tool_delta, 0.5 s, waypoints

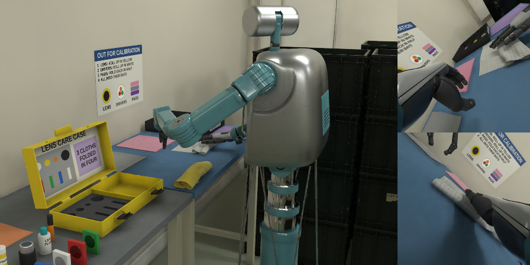R 71 668 2103, -35 93 15, -85 -38 37, 30, tips 55 104 74, 27 143 97, 4 153 102. L -151 575 1960, -4 97 26, 15 26 -96, 40, tips 15 -19 124, 21 -74 125, 4 -74 125. Base. Camera 1462, 0 26 97, 100 -1 0

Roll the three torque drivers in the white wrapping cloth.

R500486496499499500500t501500500i500500500m500499501 L500500500t500500500i500500500m500500500 B500500500
